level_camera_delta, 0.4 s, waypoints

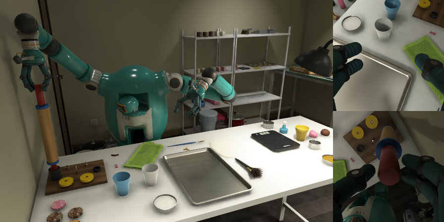R -504 223 958, -1 100 0, -98 -1 21, 32, tips 0 -25 145, 12 24 146, -12 24 146. L 66 387 1091, -58 61 -54, -68 1 73, 65, tips 0 42 145, 12 -40 146, -12 -40 146. Base. Camera 652, -1 33 94, 100 3 0

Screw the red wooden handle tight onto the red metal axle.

R499500502500398500500t500500500i500499500m500501500 L500500500500500500501t500500500i500500500m500500500
